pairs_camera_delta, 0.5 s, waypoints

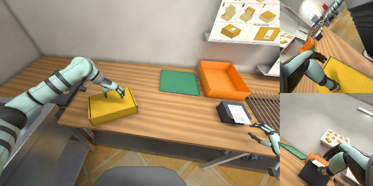R 527 176 524, -24 -21 95, 9 -98 -19, 28, tips 13 19 105, 18 60 105, 4 60 105. L -134 18 584, 1 66 75, -100 1 0, 74, tips 12 4 104, 18 -82 105, 3 -83 106. Base. Head 0 45. Camera 1433, 0 -66 -75

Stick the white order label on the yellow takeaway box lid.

R: position x=+7 y=-17 z=+44 rotation rx=-0.1 ry=+0.1 rz=+0.0 grip=-1 thumb thumb_x=+0 thumb_y=+0 thumb_z=+0 index index_x=+0 index_y=-1 index_z=+0 middle middle_x=+0 middle_y=+0 middle_z=+1 | L: position x=+0 y=+0 z=+0 grip=-1 thumb thumb_x=+0 thumb_y=+0 thumb_z=+0 index index_x=+0 index_y=+0 index_z=+0 middle middle_x=+0 middle_y=+0 middle_z=+0 | base forward=+0 left=+0 turn_left=+0.0
